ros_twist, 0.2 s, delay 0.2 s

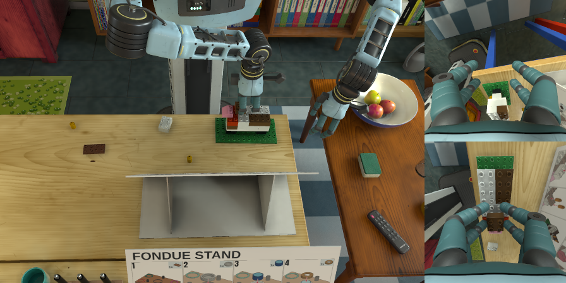R 354 57 130, 1 2 -100, 98 -22 0, 15, tips 19 -17 129, 19 15 129, -19 22 131, -19 -22 131. L 427 264 80, -9 -19 -98, 91 -42 0, 55, tips 18 35 131, 19 -36 131, -19 -36 131, -19 35 131. Base. Camera 1024 -238 1001, -54 16 -83, 23 97 4

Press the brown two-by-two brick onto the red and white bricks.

right_twist: {linear: {x: -0.002, y: -0.002, z: -0.001}, angular: {x: 0.00, y: 0.00, z: 0.00}}
right_gripper: {position: 0.015}
right_thumb: {thumb_x: 0.000, thumb_y: 0.000, thumb_z: 0.000}
right_index: {index_x: 0.000, index_y: 0.000, index_z: 0.000}
right_middle: {middle_x: 0.000, middle_y: 0.000, middle_z: 0.000}
right_ring: {ring_x: 0.000, ring_y: 0.000, ring_z: 0.000}
left_twist: {linear: {x: 0.000, y: 0.000, z: 0.000}, angular: {x: 0.00, y: 0.00, z: 0.00}}
left_gripper: {position: 0.056}
left_thumb: {thumb_x: 0.000, thumb_y: 0.000, thumb_z: 0.000}
left_index: {index_x: 0.000, index_y: 0.000, index_z: 0.000}
left_middle: {middle_x: 0.000, middle_y: 0.000, middle_z: 0.000}
left_ring: {ring_x: 0.000, ring_y: 0.000, ring_z: 0.000}
cmd_vel: {linear: {x: 0.000, y: 0.000}, angular: {z: 0.00}}
